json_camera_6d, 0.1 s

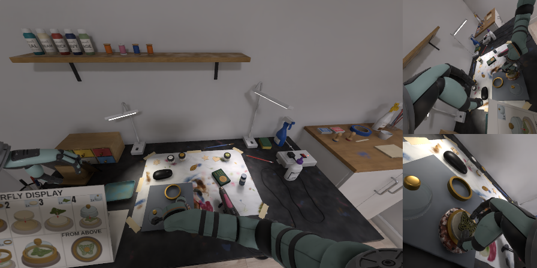R -92 346 653, -2 79 61, 9 -60 79, 17, tips 13 19 91, 14 59 91, 5 38 52. L -355 109 387, 11 72 69, -74 53 -42, 30, tips 13 -18 105, 18 -61 105, 4 -60 105. Base. Camera 711, 2 -80 -61
{"right": {"position": [-0.092, 0.346, 0.653], "rotation": [-0.996, -0.073, 0.055, 0.087, -0.604, 0.792], "gripper": 0.017, "thumb": [0.013, 0.019, 0.091], "index": [0.014, 0.059, 0.091], "middle": [0.005, 0.038, 0.052]}, "left": {"position": [-0.355, 0.109, 0.387], "rotation": [0.666, 0.459, -0.588, -0.737, 0.525, -0.425], "gripper": 0.030, "thumb": [0.013, -0.018, 0.105], "index": [0.018, -0.061, 0.105], "middle": [0.004, -0.060, 0.105]}, "base": [0.000, 0.000, 0.000]}

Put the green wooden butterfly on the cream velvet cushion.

{"right": {"position": [-0.092, 0.350, 0.655], "rotation": [-0.996, -0.073, 0.054, 0.087, -0.603, 0.793], "gripper": 0.002, "thumb": [0.014, 0.030, 0.087], "index": [0.016, 0.048, 0.086], "middle": [0.005, 0.038, 0.052]}, "left": {"position": [-0.355, 0.109, 0.387], "rotation": [0.666, 0.459, -0.588, -0.737, 0.525, -0.425], "gripper": 0.030, "thumb": [0.013, -0.018, 0.104], "index": [0.018, -0.061, 0.105], "middle": [0.004, -0.060, 0.106]}, "base": [0.000, 0.000, 0.000]}
